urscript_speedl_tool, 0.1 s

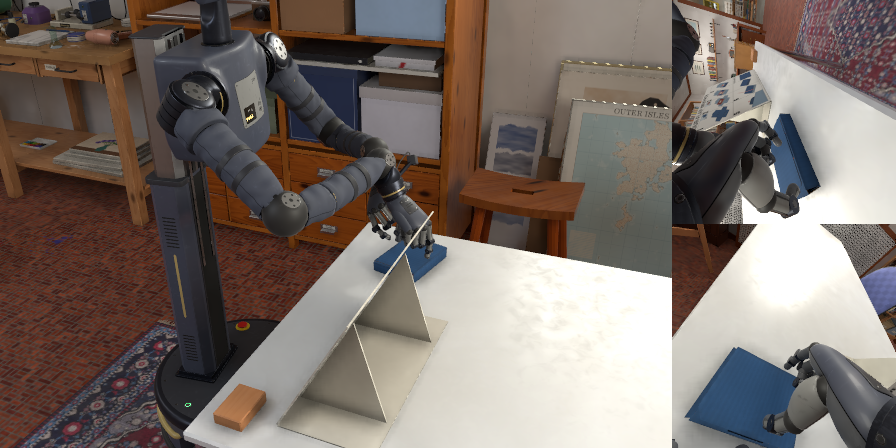R 155 857 1472, -5 99 15, 72 14 -68, 50, tips 15 2 124, 15 90 126, 6 43 74, -10 40 66, -21 39 59. L 119 869 1568, 55 78 -30, 50 -3 86, 39, tips 15 -10 115, 15 -85 116, 6 -43 74, -10 -40 66, -21 -40 60. Base. Camera 1666, -2 47 88, 100 4 0

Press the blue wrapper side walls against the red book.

speedl(in_tool([-0.112, -0.067, -0.046, 0.18, 0.46, 0.22]), a=5) # right
rq_move(122) # right
set_thumb([0.000, 0.000, 0.000]) # right
set_index([0.000, 0.000, 0.000]) # right
set_middle([0.000, 0.000, 0.000]) # right
set_ring([0.000, 0.000, 0.000]) # right
set_little([0.000, 0.000, 0.000]) # right
speedl(in_tool([-0.102, 0.033, 0.006, 0.37, 0.33, -0.44]), a=5) # left
rq_move(152) # left
set_thumb([0.000, 0.000, 0.000]) # left
set_index([0.000, 0.000, 0.000]) # left
set_middle([0.000, 0.000, 0.000]) # left
set_ring([0.000, 0.000, 0.000]) # left
set_little([0.000, 0.000, 0.000]) # left
set_base([0.000, 0.000, 0.00])
